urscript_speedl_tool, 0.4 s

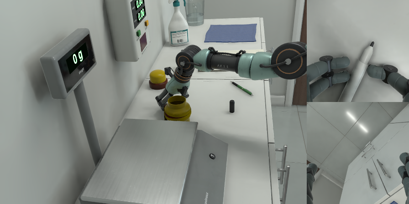R 695 509 1426, 0 100 0, -86 0 -51, 126, tips 0 -75 146, 12 74 147, -12 74 147. L -15 647 1028, -35 90 25, 83 17 53, 24, tips 0 22 130, 12 -19 131, -12 -19 131. Camera 653, -6 52 85, 99 12 0

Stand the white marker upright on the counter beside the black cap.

speedl(in_tool([0.000, 0.000, 0.000, 0.00, 0.00, 0.00]), a=5) # right
rq_move(0) # right
set_thumb([0.000, 0.000, 0.000]) # right
set_index([0.000, 0.000, 0.000]) # right
set_middle([0.000, 0.000, 0.000]) # right
speedl(in_tool([-0.001, -0.001, 0.005, 0.00, 0.00, 0.00]), a=5) # left
rq_move(232) # left
set_thumb([0.000, -0.013, 0.001]) # left
set_index([0.000, 0.014, 0.000]) # left
set_middle([0.000, 0.014, 0.000]) # left
